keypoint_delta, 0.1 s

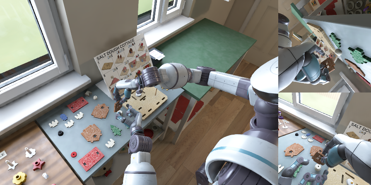R -56 794 625, -20 96 -17, -84 -8 53, 1, tips 24 50 152, 31 72 154, 5 71 153. L -45 822 581, -77 -1 64, -62 -27 -74, 41, tips 25 -27 136, 30 -122 155, 9 -55 79. Base. Camera 926, 5 75 66, 100 -6 0

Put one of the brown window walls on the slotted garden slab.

R502499502496500503503500498t503531486i498478490m501489494 L512500490503501503498499496t500500500i500500500m500500500 B500500500
